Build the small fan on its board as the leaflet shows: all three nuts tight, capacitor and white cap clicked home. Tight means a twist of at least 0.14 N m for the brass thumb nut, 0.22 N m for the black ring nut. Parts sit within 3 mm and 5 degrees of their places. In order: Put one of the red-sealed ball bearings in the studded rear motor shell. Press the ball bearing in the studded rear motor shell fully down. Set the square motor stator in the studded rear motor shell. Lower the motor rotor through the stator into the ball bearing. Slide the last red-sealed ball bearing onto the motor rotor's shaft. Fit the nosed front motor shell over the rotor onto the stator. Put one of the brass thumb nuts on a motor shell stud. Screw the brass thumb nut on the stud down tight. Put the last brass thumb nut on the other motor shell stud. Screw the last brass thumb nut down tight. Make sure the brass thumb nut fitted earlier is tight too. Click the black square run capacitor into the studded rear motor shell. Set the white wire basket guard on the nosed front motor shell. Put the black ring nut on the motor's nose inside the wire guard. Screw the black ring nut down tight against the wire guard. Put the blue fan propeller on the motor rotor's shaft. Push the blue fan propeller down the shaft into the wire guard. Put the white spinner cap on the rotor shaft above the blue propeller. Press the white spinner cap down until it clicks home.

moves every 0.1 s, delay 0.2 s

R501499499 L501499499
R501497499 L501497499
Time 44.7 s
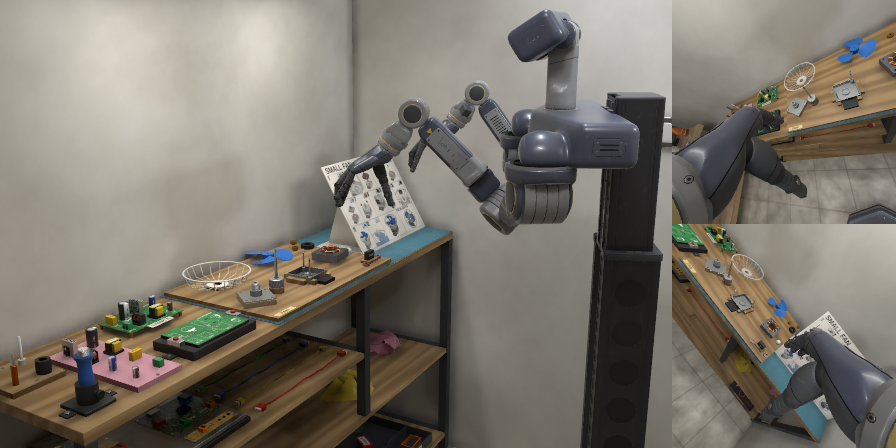C514 R567588770500600500402500519096t515488623i521606624m504606625r487607622l472604602e639597762 L516591681500600500598500481096t515512623i521394624m504394625r487393622l472396602e595593664

R501490498e500491500 L501490498e500491500
R501482498e500483500 L501482498e500483500
R501476498e499478501 L501477498e499478500
R501474498e499477502 L501475498e499477501
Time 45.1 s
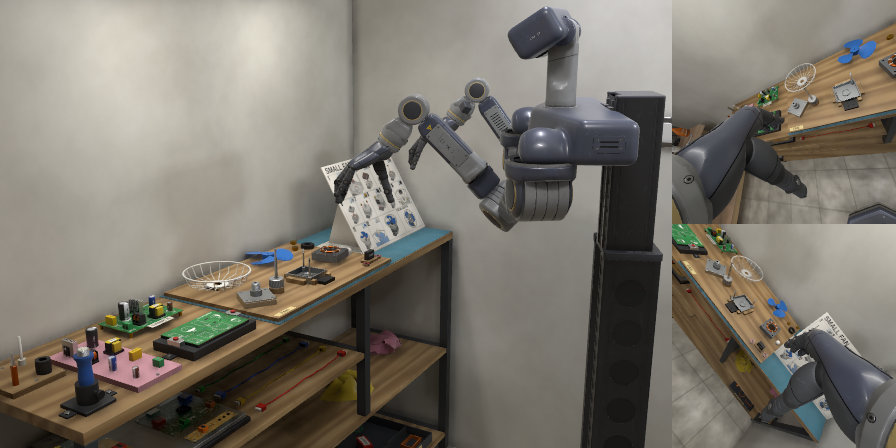C514 R567584770500600500402500519096t515488623i521606624m504606625r487607622l472604602e639595762 L516588681500600500598500481096t515512623i521394624m504394625r487393622l472396602e595591665

R501477499e499479501 L501477499e499478501
R501481499e500482500 L501481499e500481500
R500482499e500483499 L501483499e500483499
R501483499e501484498 L501484499e501483499
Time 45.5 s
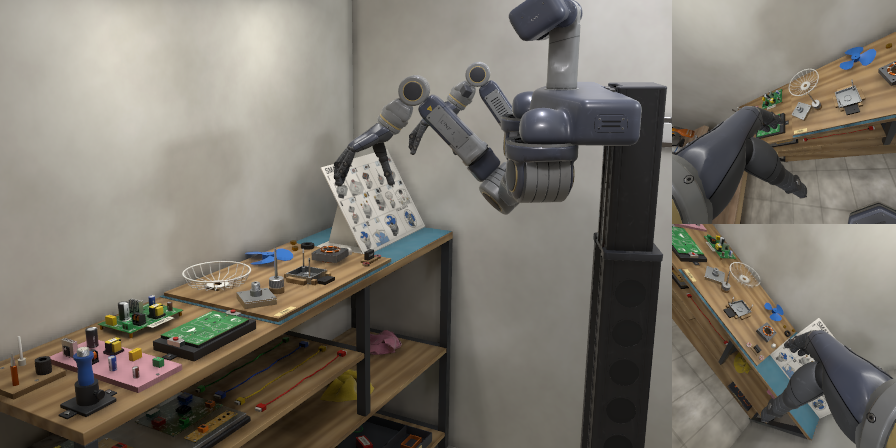C514 R567574770500600500402500519096t515488623i521606624m504606625r487607622l472604602e638585762 L516577681500600500598500481096t515512623i521394624m504394625r487393622l472396602e594581665

R501488498e502489497 L501488498e502487499
hold
L501499499
hold
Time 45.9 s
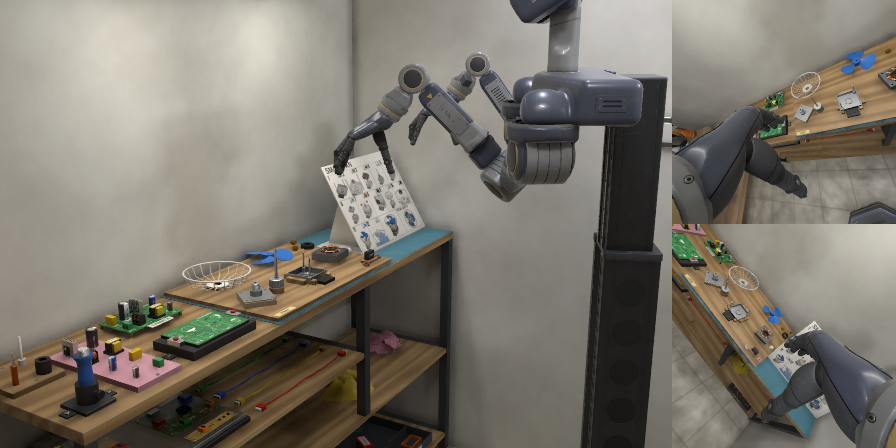C514 R567568770500600500402500519096t515488623i521606624m504606625r487607622l472604602e639578761 L516572681500600500598500481096t515512623i521394624m504394625r487393622l472396602e595574664

hold
hold
L501499498 B502499499
B508496493
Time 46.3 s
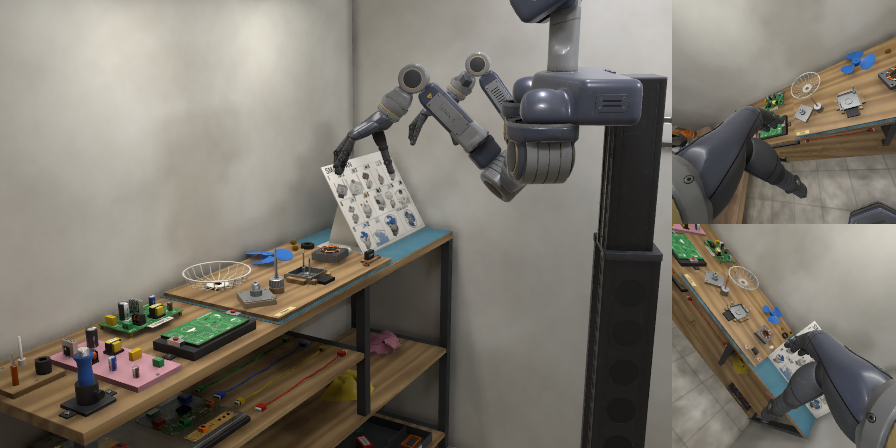C514 R567569770500600500402500519096t515488623i521606624m504606625r487607622l472604602e639578762 L516572681500600500598500481096t515512623i521394624m504394625r487393622l472396602e595574664

B518491485
B528486476
B537481469
B544476462
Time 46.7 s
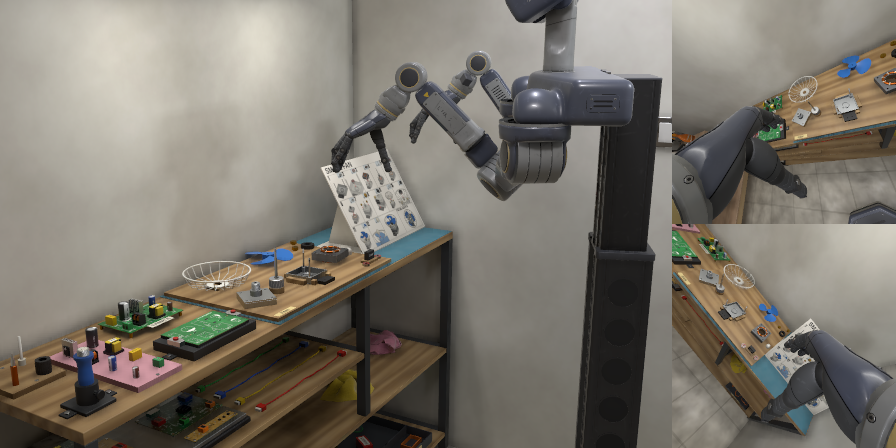C514 R567568774500600500402500522096t515488623i521606624m504606625r487607622l472604602e638578764 L514571687500600500598500478096t515512623i521394624m504394625r487393622l472396602e592574668

B549473458
B552472455
B554471454
B553471454
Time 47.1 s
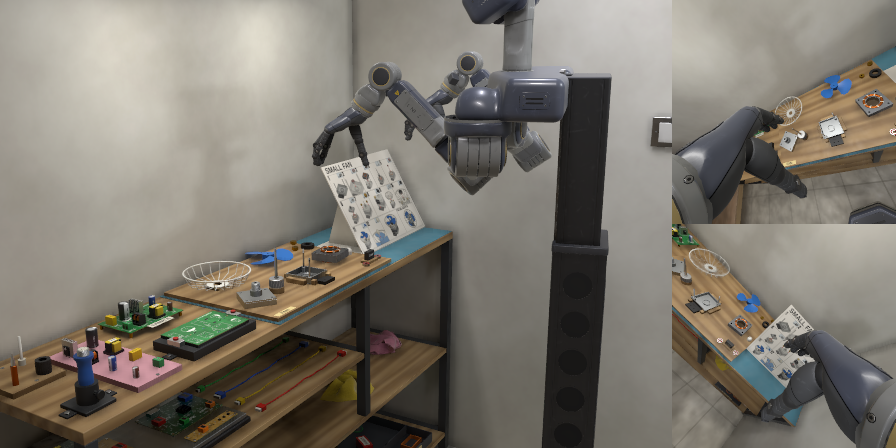C514 R565569796500600500406500534096t515488623i521606624m504606625r487607622l472604602e636578775 L501572716500600500594500466096t515512623i521394624m504394625r487393622l472396602e579574685

B550472456
R502499498 B546475460
B540479466
B531484473
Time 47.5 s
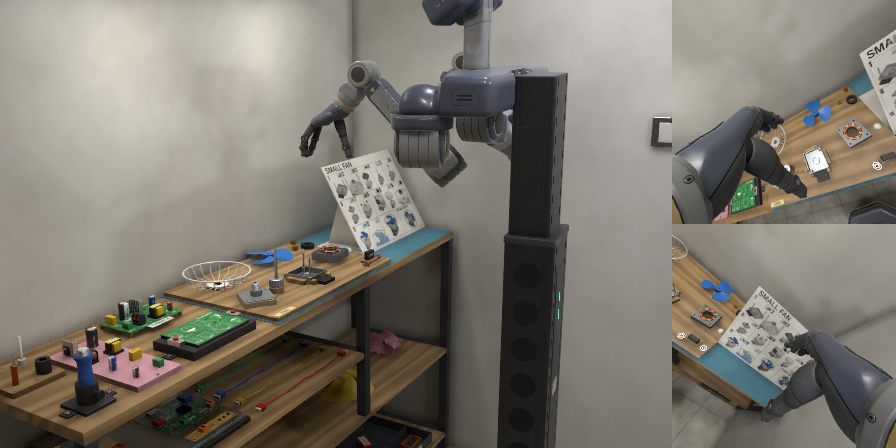C514 R567569820500600500411500546096t515488623i521606624m504606625r487607622l472604602e635578790 L493572750500600500589500454096t515512623i521394624m504394625r487393622l472396602e566574708

B522489481
B512494489
hold
hold
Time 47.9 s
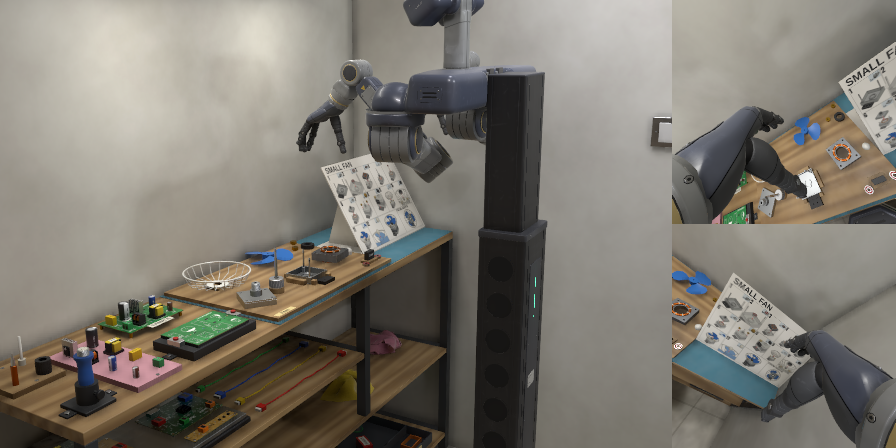C514 R570569833500600499415500553096t515488623i521606624m504606625r487607622l472604602e635578799 L491572769500600499585500447096t515512623i521394624m504394625r487393622l472396602e559574724

hold
hold
hold
hold
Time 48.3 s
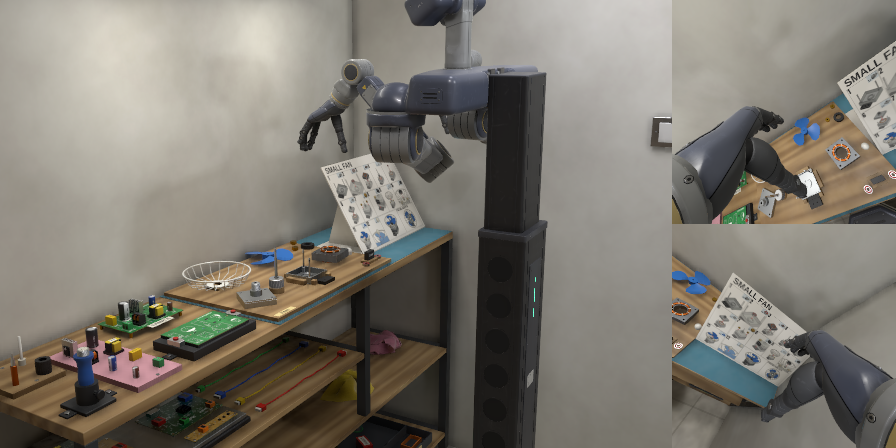C514 R571568832500600500415500553096t515488623i521606624m504606625r487607622l472604602e635578799 L492571768500600500585500447096t515512623i521394624m504394625r487393622l472396602e559574724

hold
hold
L501499497
hold
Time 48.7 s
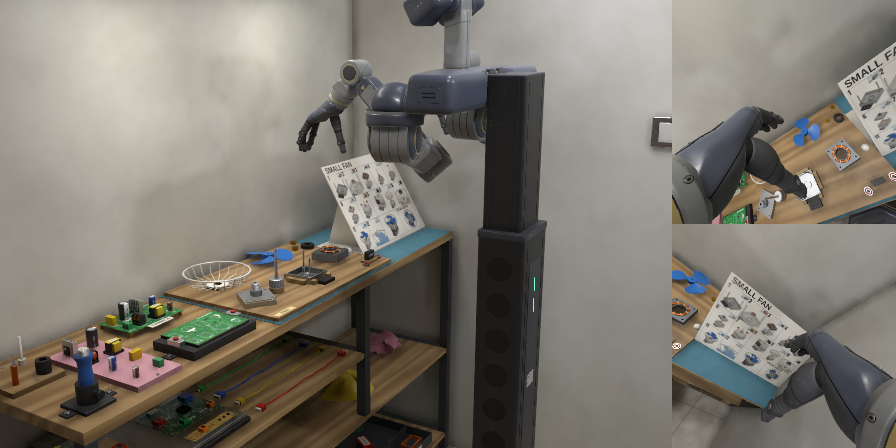C514 R571569833500600500415500553096t515488623i521606624m504606625r487607622l472604602e635578799 L491572769500600500585500447096t515512623i521394624m504394625r487393622l472396602e559574724

hold
hold
hold
hold
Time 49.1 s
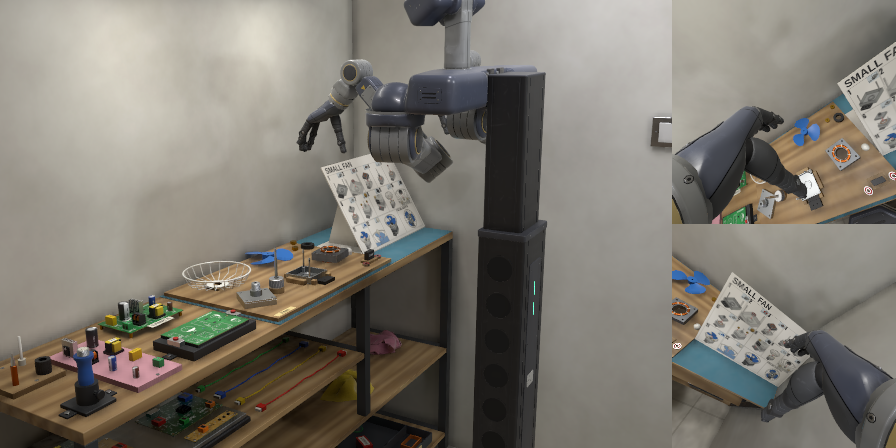C514 R571569833500600500415500553096t515488623i521606624m504606625r487607622l472604602e635578799 L491572769500600500585500447096t515512623i521394624m504394625r487393622l472396602e559574724

R501498497 L501499497
L501499496
R500499497
hold
L500499499
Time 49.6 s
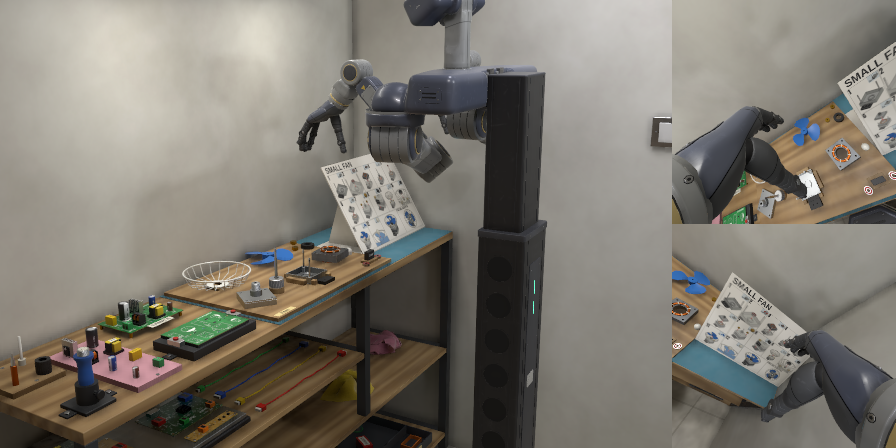C514 R571568832500600500415500553096t515488623i521606624m504606625r487607622l472604602e635578799 L491572768500600500585500447096t515512623i521394624m504394625r487393622l472396602e559574724

hold
hold
L498497498501500500500
L494495498502499501500e494501502
L491493498503499502500e490503503
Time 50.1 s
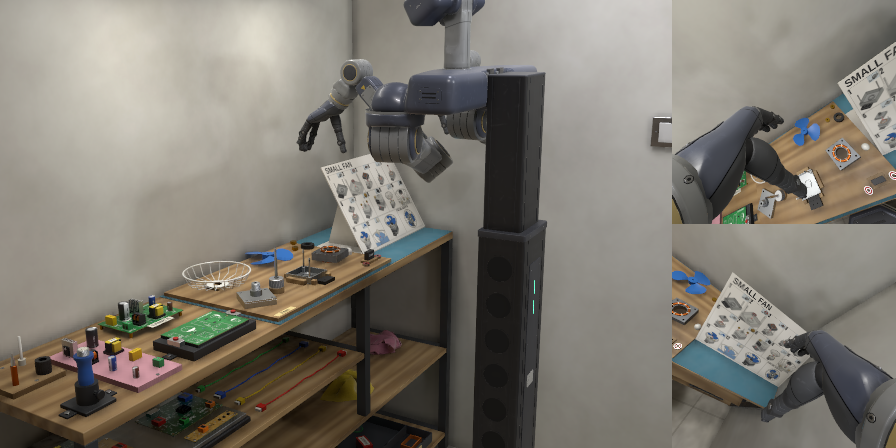C514 R571568832500600500415500553096t515488623i521606624m504606625r487607622l472604602e635578799 L491572768500600500585500447096t515512623i521394624m504394625r487393622l472396602e559574724

L488491498504499502500e486503504
L485489498505498503500e484504504
L482487498506498504500e481504504
L480485497506498504500e478505504
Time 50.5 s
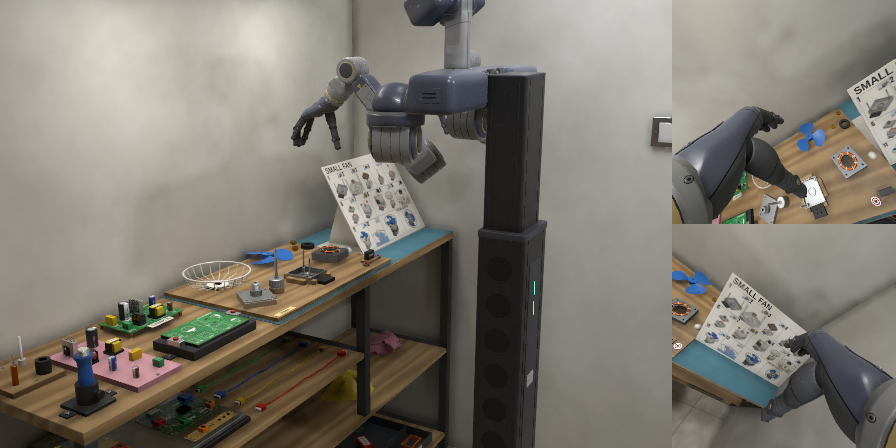C514 R571568832500600500415500553096t515488623i521606624m504606625r487607622l472604602e635578799 L486568769497600505586505448096t515512623i521394624m504394625r487393622l472396602e555575726

L478483496506498505500e474505504
L477482495507498506500e471506503
L476480494507499506500e468507502
L475479493507499507500e466507501
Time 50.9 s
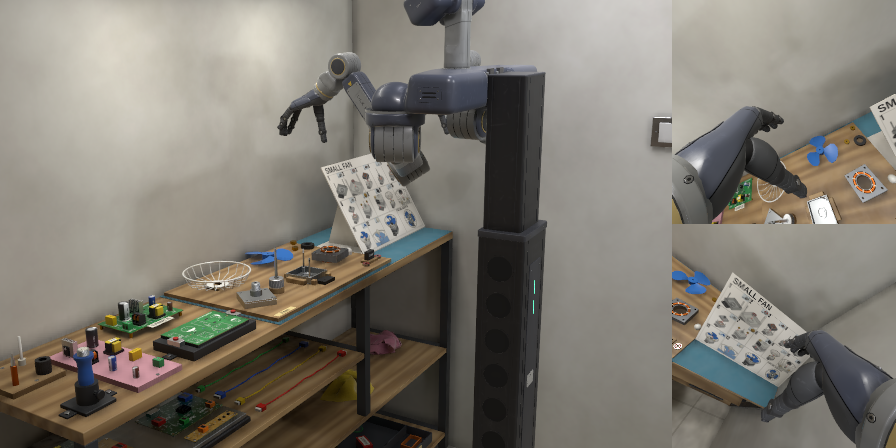C514 R571568832500600500415500553096t515488623i521606624m504606625r487607622l472604602e635578799 L476561768490599513586516452096t515512623i521394624m504394625r487393622l472396602e545577727

L475480492506499508500e464508498
L476481491505500509500e461509495
L477482490505501509500e459509492
L478484490504501510500e459508489
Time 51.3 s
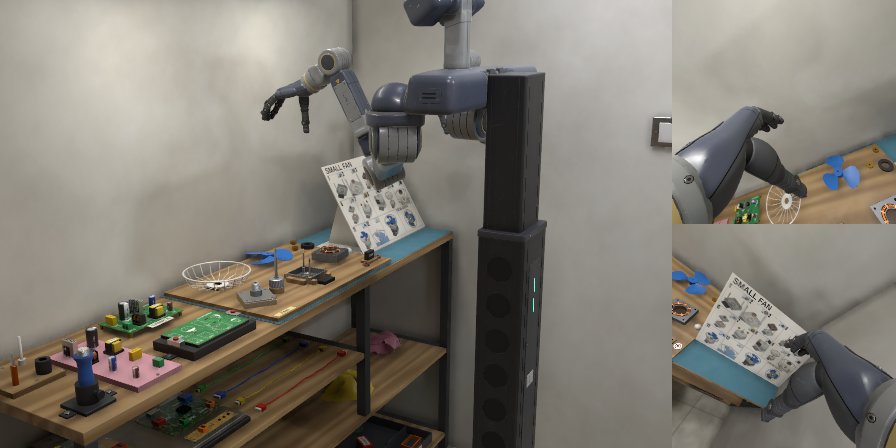C514 R571568832500600500415500553096t515488623i521606624m504606625r487607622l472604602e635578799 L463551766476594523584532455096t515512623i521394624m504394625r487393622l472396602e525581727

L479487489502502510500e458509485
L480490488500503509500e456509481
L482495488499503508500e457509477
L484500488497503508500e459510473
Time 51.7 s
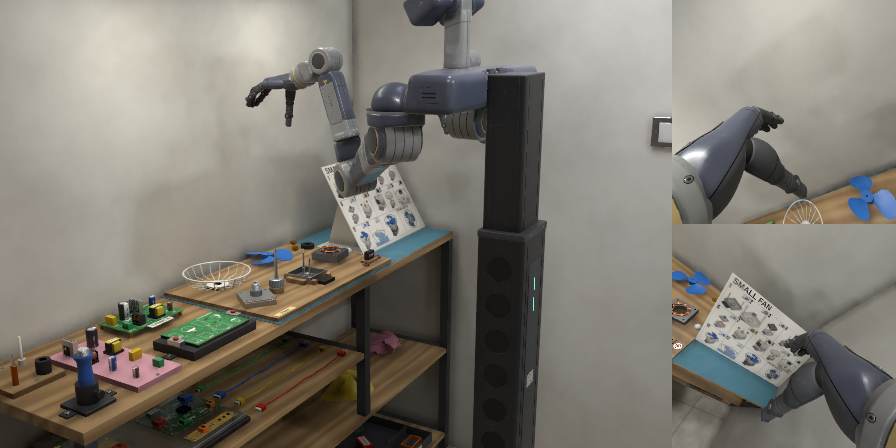C514 R571568832500600500415500553096t515488623i521606624m504606625r487607622l472604602e635578799 L454546762465590526578544455096t515512623i521394624m504394625r487393622l472396602e511584723

L485507488495504507500e460510469
L486513487493505505500e461509465
L488519486492506504500e465509462
L489525484490506502500e469509459
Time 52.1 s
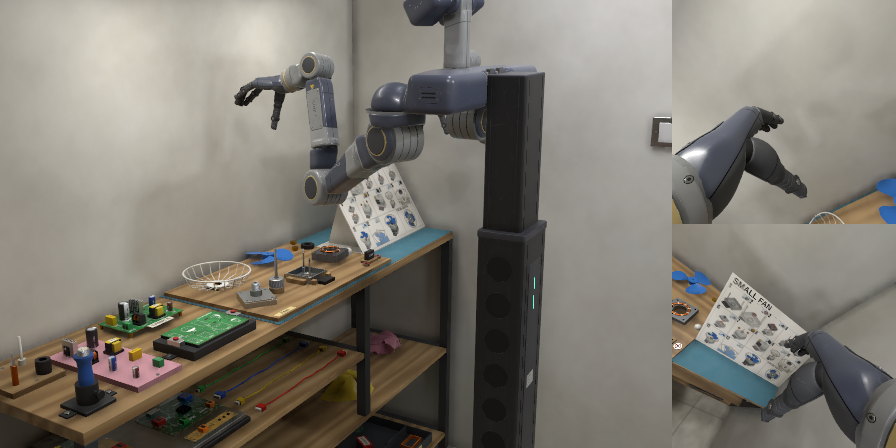C514 R571568832500600500415500553096t515488623i521606624m504606625r487607622l472604602e635578799 L447547757456587523569549447096t515512623i521394624m504394625r487393622l472396602e492588711

L490533482489505499500e473508456
L492538479488505497500e477508454
L495543476487506495500e481508452
L498547472487505492500e486507451
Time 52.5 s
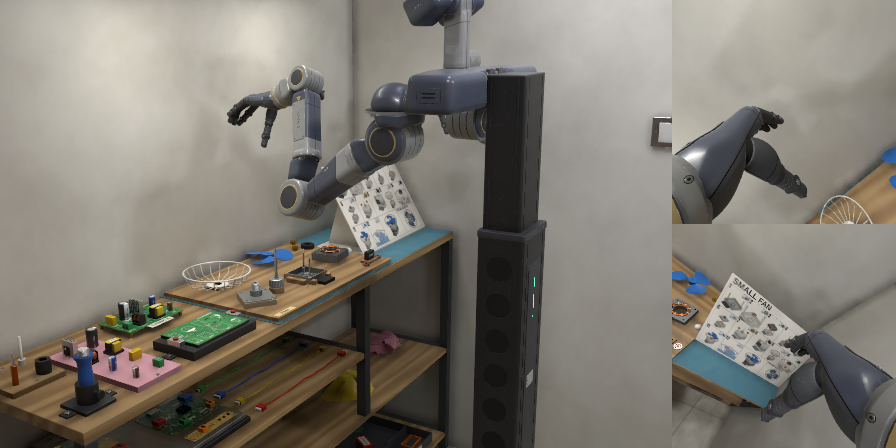C514 R571568832500600500415500553096t515488623i521606624m504606625r487607622l472604602e635578799 L442560750456589512564540434096t515512623i521394624m504394625r487393622l472396602e478592692

L500550469488504490500e491507451
L502549466489504488500e495507452
L503546462489503487500e499506453
L504540460491502488500e503505455
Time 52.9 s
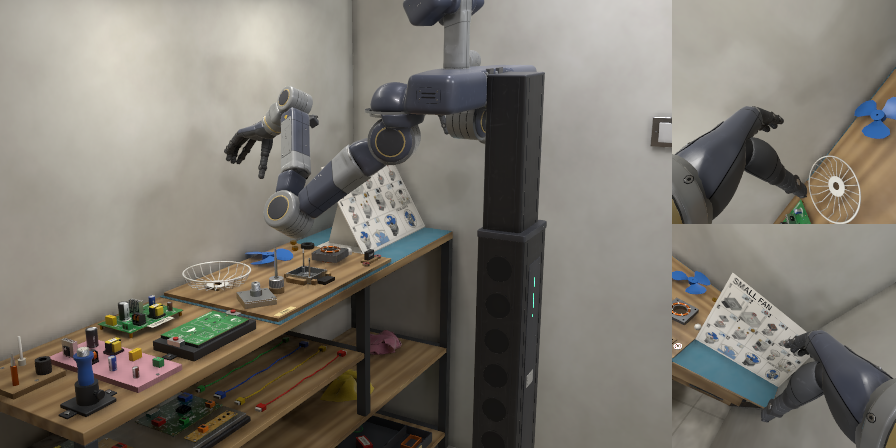C514 R571568832500600500415500553096t515488623i521606624m504606625r487607622l472604602e635578799 L442585735470595495562515423096t515512623i521394624m504394625r487393622l472396602e472597665

L503533459494501488500e506505456
L501526459497499489500e509504459
L499518459499498492500e512504462
L497512460500498494500e514503464
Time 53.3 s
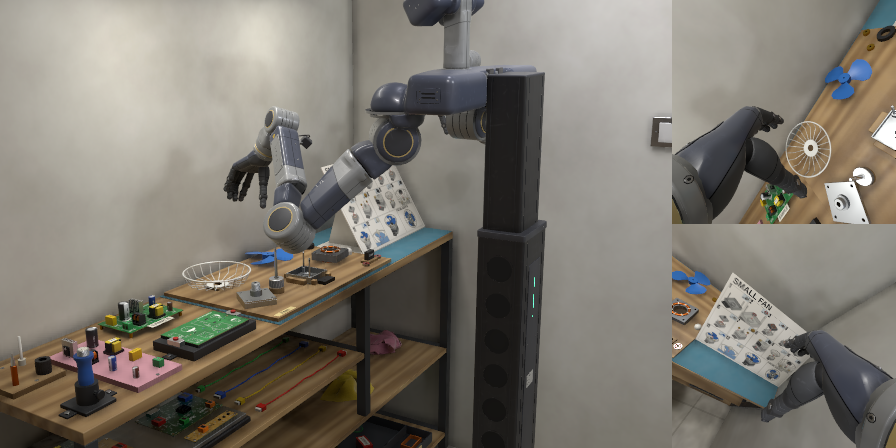C514 R571568832500600500415500553096t515488623i521606624m504606625r487607622l472604602e635578799 L444601717488598486562497421096t515512623i521394624m504394625r487393622l472396602e475599645

R501499499 L496508461501498495500e515502467
L496505463502497496500e517503470
L498502465503497497500e518503473
L499501468503497498500e518503476
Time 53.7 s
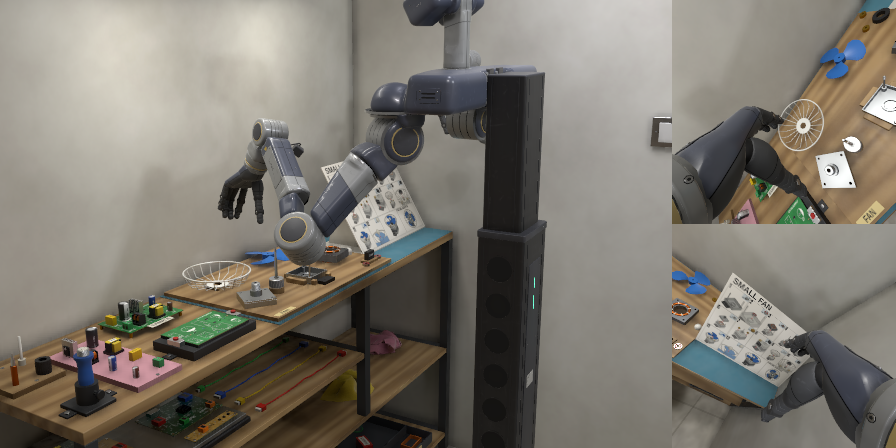C514 R571568832500600500415500553096t515488623i521606624m504606625r487607622l472604602e635578799 L443605702495599487564493423096t515512623i521394624m504394625r487393622l472396602e480600633

L500501471503497498500e518503479
L501501473503497499500e518502481
L501500475503497499500e518502483
L502500478503498499500e516502486
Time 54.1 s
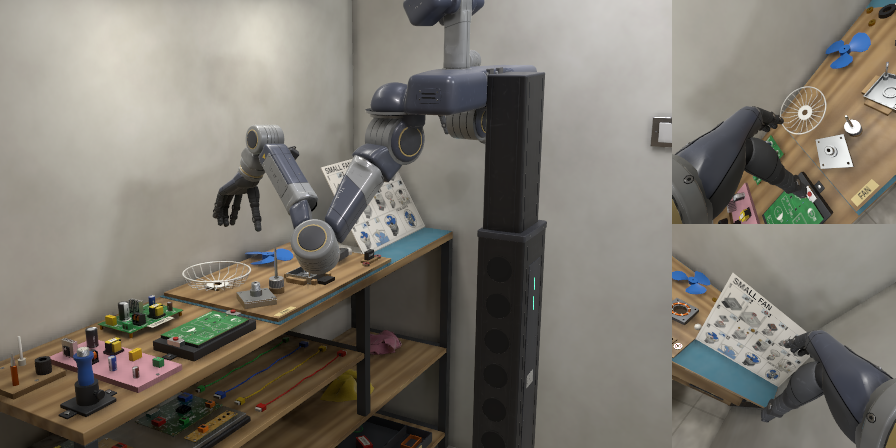C514 R571568832500600500415500553096t515488623i521606624m504606625r487607622l472604602e635578799 L443606688499600493567495426096t515512623i521394624m504394625r487393622l472396602e491602620

L503500481503498499500e515502488
L503499483503498500500e514501489
L503499485502498500500e512501491
L503499488502498500500e510501494
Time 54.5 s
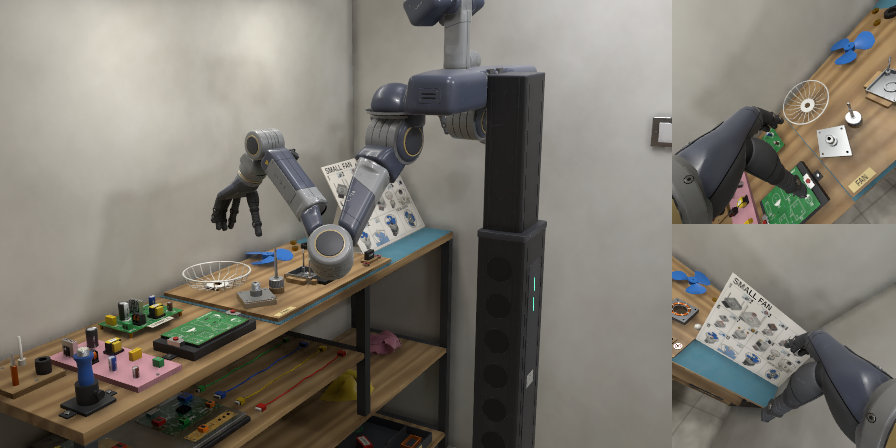C514 R571568832500600500415500553096t515488623i521606624m504606625r487607622l472604602e635578799 L444606680500600497570498428096t515512623i521394624m504394625r487393622l472396602e496603616

L503499491e508500495
L502500493
L501500494501499500500
hold
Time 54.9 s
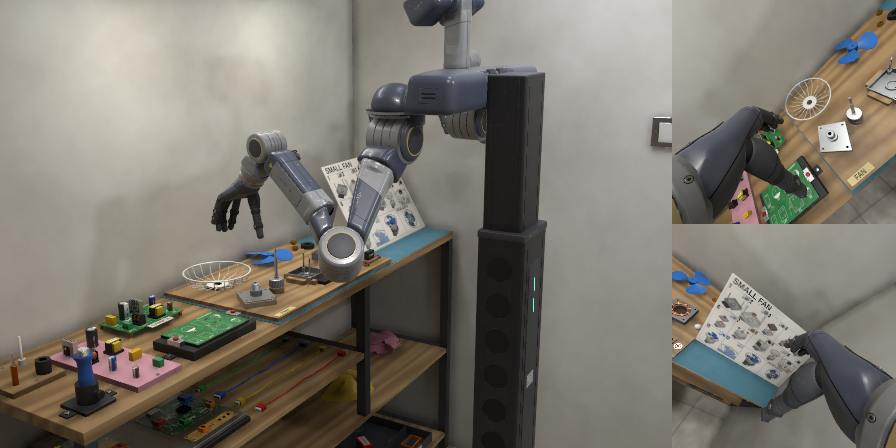C514 R571568832500600500415500553096t515488623i521606624m504606625r487607622l472604602e635578799 L445606676500600499571500430096t515512623i521394624m504394625r487393622l472396602e501603612

L501499499500500500500
hold
hold
hold
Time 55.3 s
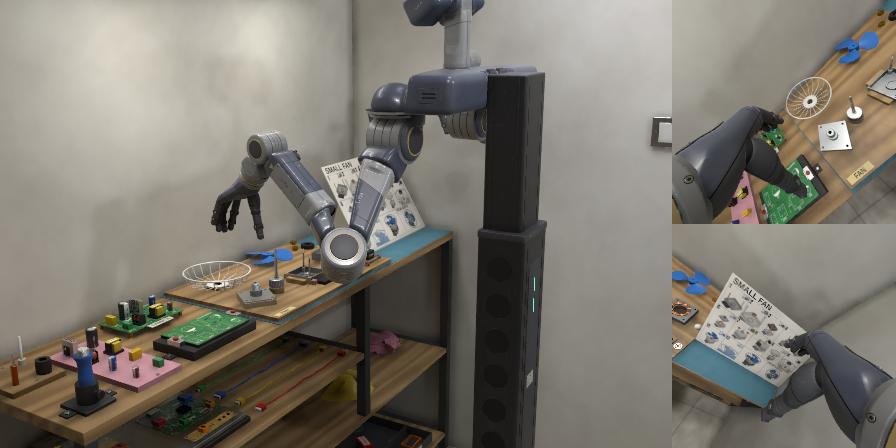C514 R571568832500600500415500553096t515488623i521606624m504606625r487607622l472604602e635578799 L445606675500600500571500430096t515512623i521394624m504394625r487393622l472396602e503604612

hold
hold
hold
hold
L501500500
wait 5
R501500500
hold
hold
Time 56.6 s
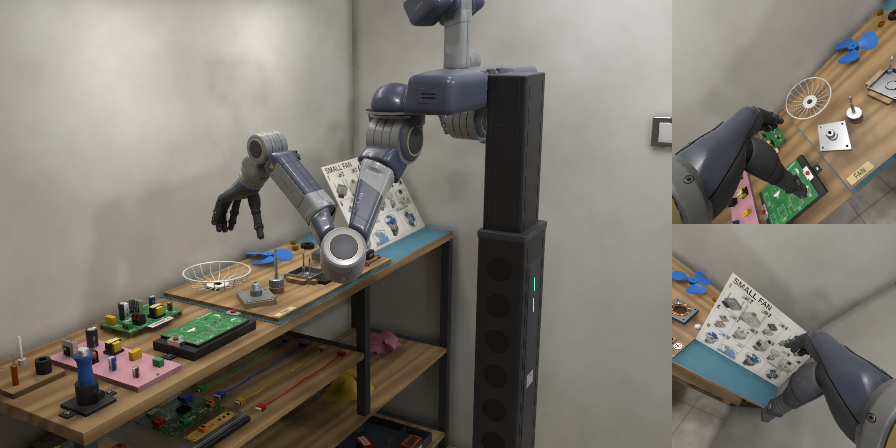C514 R571568832500600500415500553096t515488623i521606624m504606625r487607622l472604602e635578799 L445606675500600500571500430096t515512623i521394624m504394625r487393622l472396602e502604612

hold
Rm500499500
Ri498500500m500485500r500492501l500499501
Ri496500500m500453485r500462496l502480507
Ri495500500m501446465r502438471l505448498
Rm502460454r502448450l507439471
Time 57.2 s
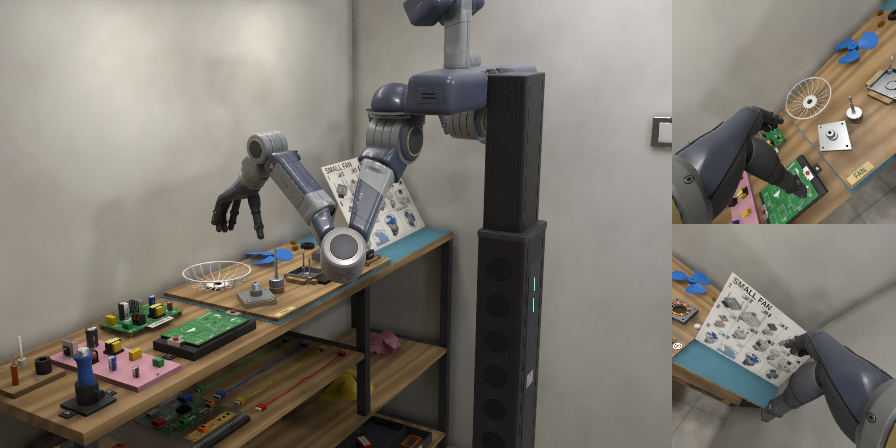C514 R571568832500600500415500553096t515488623i520606624m504595625r487600622l472603603e635578799 L445606675500600500571500430096t515512623i521394624m504394625r487393622l472396602e502604612

Ri498500500m502484466r503476452l505461452
Rl502488465
Rm501499495l500500484
Rl500501495
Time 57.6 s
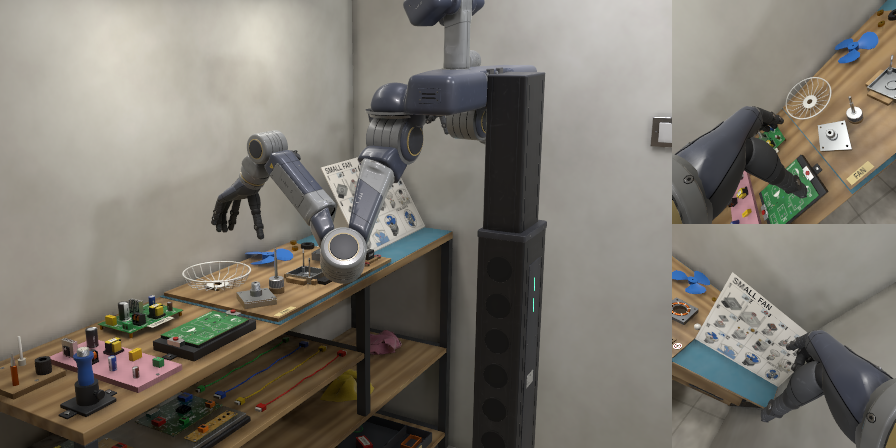C514 R571568832500600500415500553072t515488623i515605624m506544576r490540568l479538565e635578799 L445606675500600500571500430096t515512623i521394624m504394625r487393622l472396602e502604612

R499500496500499500500t500508501i500492501m500500499
R495501491501497500500t500512501i500489501
R489508485502495500500t500513500i500487500
R484521478502493499500t500511497i500486491
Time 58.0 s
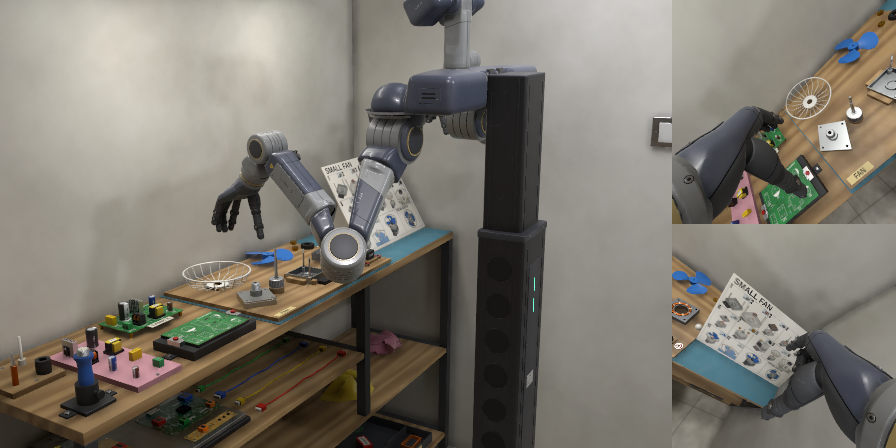C514 R570569831500600500415500552064t515493624i515600625m506544574r490540567l478539560e635578799 L445606675500600500571500430096t515512623i521394624m504394625r487393622l472396602e502604612

R480530474502492499500t500511491i500486484
R478533471502492500500t501512484i501489485e493528487
R478534470503492500500t500509486i501491491e493529484
R479535470503492500500t501511491i501495497e490529482
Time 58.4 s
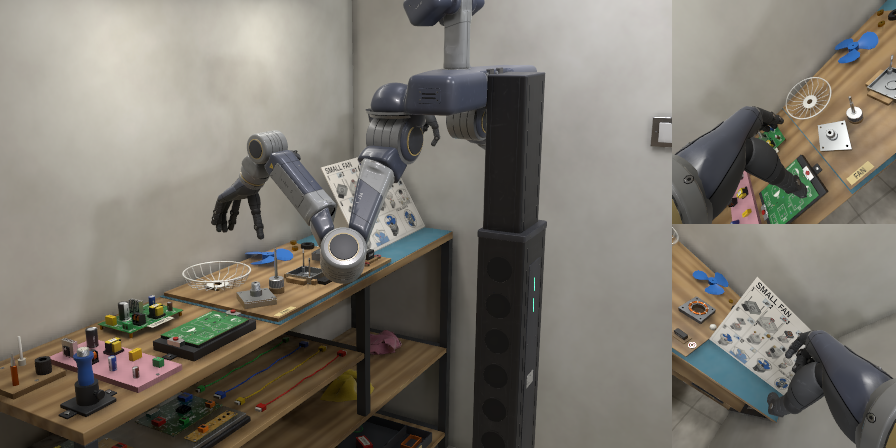C514 R562579822501600503410500543037t516509618i516580613m506544574r490540567l478539560e632586797 L445606675500600500571500430096t515512623i521394624m504394625r487393622l472396602e502604612

R478535470502492500500t500509497i500496500
R478534471502491500500t500503499i500497500
R478534471503491499500t500502500
R478535471503492499500
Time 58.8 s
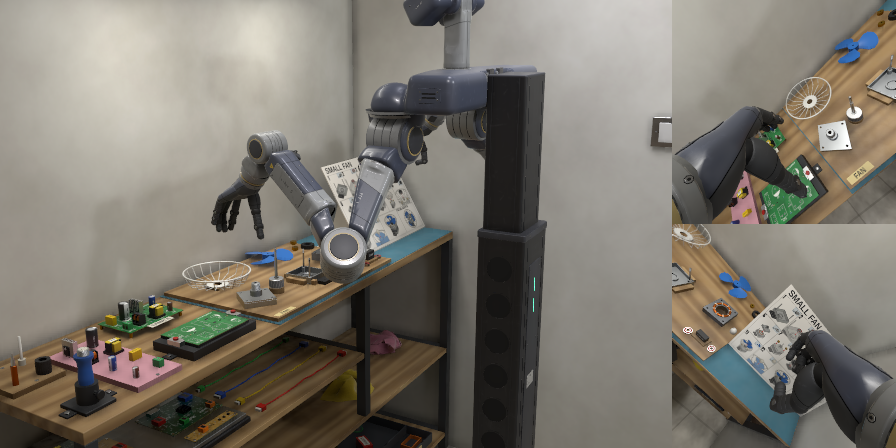C514 R552595809501600507405499531021t516522607i517573608m506544574r490540567l478539560e628599789 L445606675500600500571500430096t515512623i521394624m504394625r487393622l472396602e502604612

R479535471502492500500t500499499i500498499r500500499l501500499e488526468
R479534471502492500500t500506498i501491497m500500498r500500498l501500498e489523465
R483527476502493500500t500502499i500498499m500500499r500500499l500500499e482524463
R490516485502496500500t501507499i501495499m500500498r500501498l500500498e470526461
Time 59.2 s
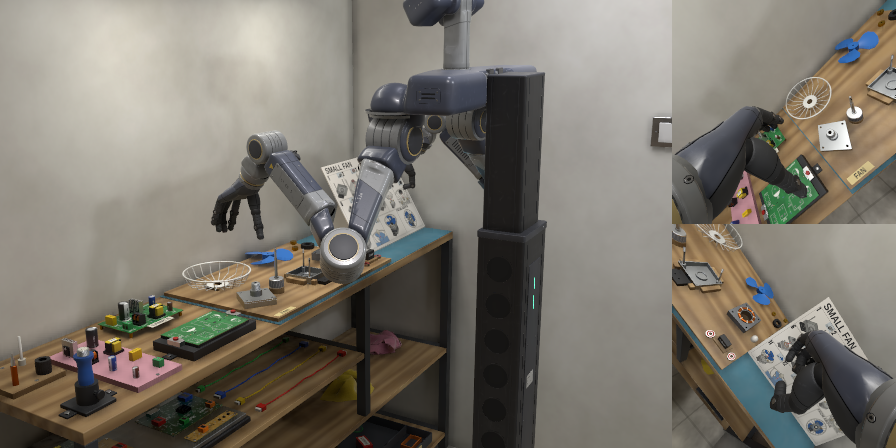C514 R542611796501599511402499518020t516522606i517570607m506544574r490540566l479539560e622612777 L445606675500600500571500430096t515512623i521394624m504394625r487393622l472396602e502604612

R494509492501498500500t500498501i499505502m500500501r500500501l500500501e457526458
R495506495501498500500t500497501e442523449
R496507494501498500500e432515441
R496508493500498500500e435505443
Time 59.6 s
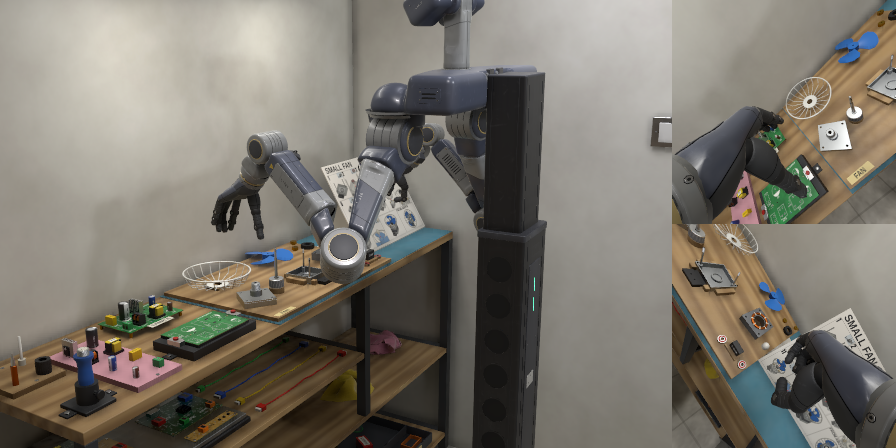C514 R537617790500599514401498512015t517526606i517568607m506544573r490540565l479539559e609623759 L445606675500600500571500430096t515512623i521394624m504394625r487393622l472396602e502604612

R496508492500498500500e444495450
R497508491500498499500e460490460
R497508493501498499500e477490471
R493511491501497500500e486488468 L502499500
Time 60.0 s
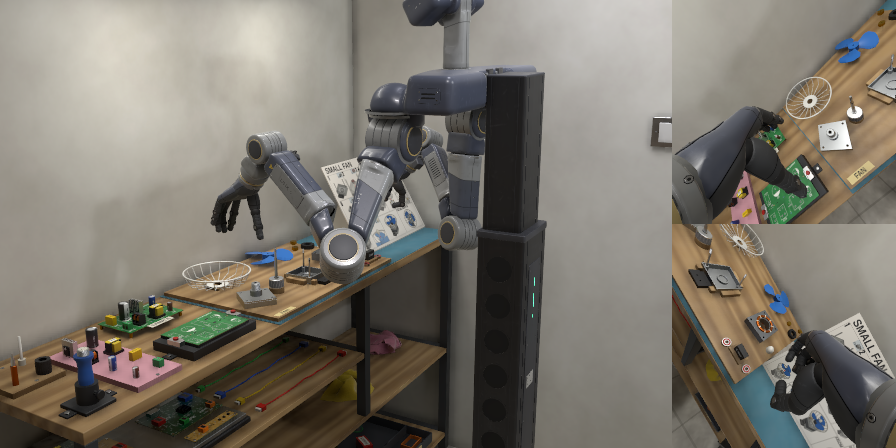C514 R535621787500599514400498509019t517524606i517571608m506544574r490540566l479539560e581625734 L445606675500600500571500430096t515512623i521394624m504394625r487393622l472396602e502604612

R486521482501495500500e491481452
R481531474502493500500e500474443
R480535471503492499500e509473449
R480534472503492499500e514476461
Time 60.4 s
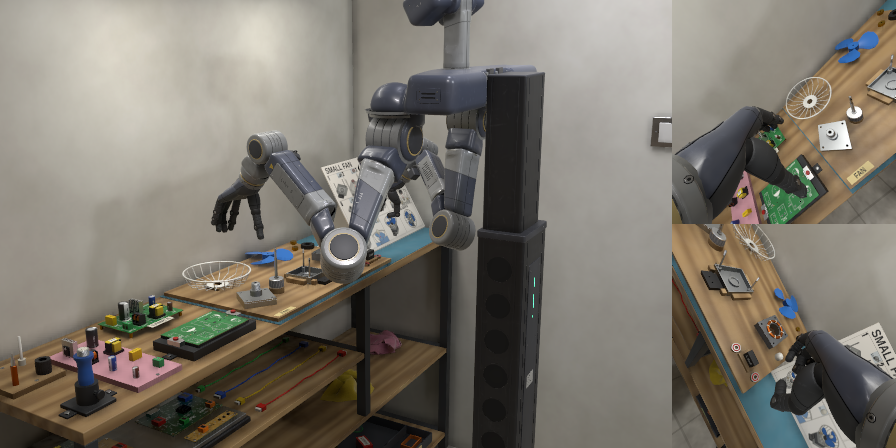C514 R528631779499599516400499502019t517524606i517571608m506544574r490540566l479539560e573616710 L445606675500600500571500430096t515512623i521394624m504394625r487393622l472396602e503604612

R481532474503492500500e515481472
R484528479502493500500e511486481
R490522487501495500500e501489486
R496516494501497500500e495490490
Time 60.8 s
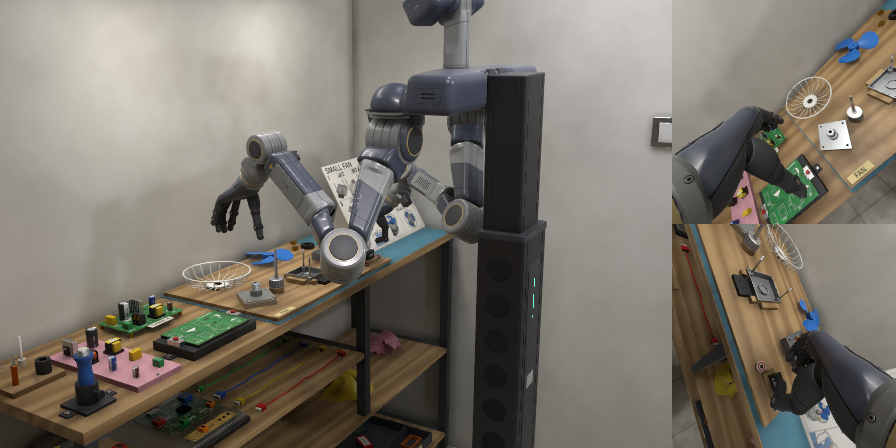C514 R521644769498598519400500491019t517523606i517571608m506544574r490540566l479539560e578608699 L445606674500600500571500430096t515512623i521394624m504394625r487393622l472396602e502604612

R500508498e496495495
Re498498498
R501499501500500501500
R501499501
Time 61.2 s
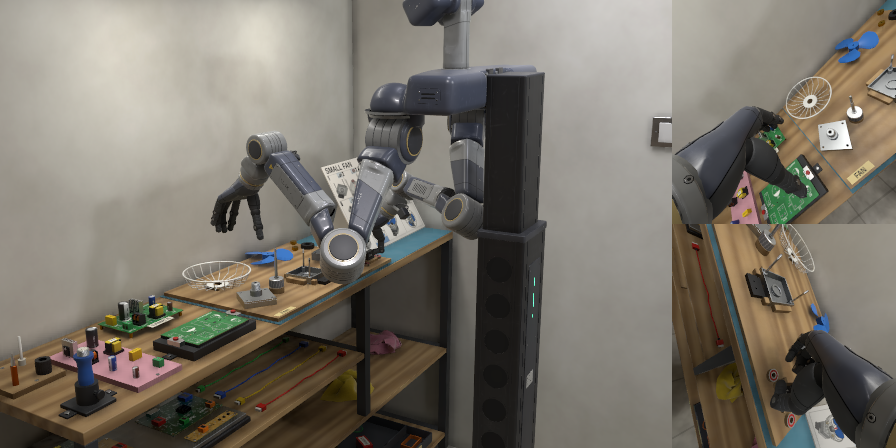C514 R518650766498598521401501487019t517523606i517571608m506544574r490540566l479539560e578605694 L445606675500600500571500430096t515512623i521394624m504394625r487393622l472396602e502604612

hold
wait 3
R502500501
hold
hold
